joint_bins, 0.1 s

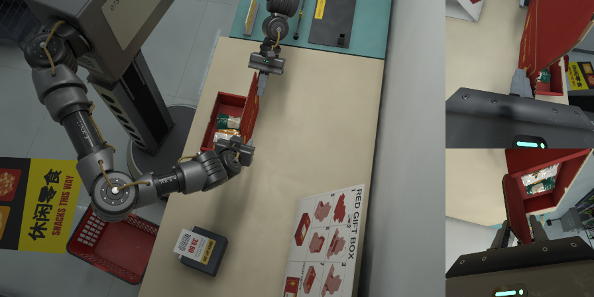R joints 77 39 -102 95 -38 21 48, 502 -113 174, -12 71 -69, -99 -17 0, 42. L joints 72 41 -102 110 -27 -4 65, 473 76 165, 11 -72 -69, -99 -15 0, 0. Torso joints 873. Base. Camera 776 -540 1288, -26 31 -91, 88 47 -9

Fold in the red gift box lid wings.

131 131 128 131 125 127 130 97 128 128 128 128 128 128 128 3 128 128 128 128
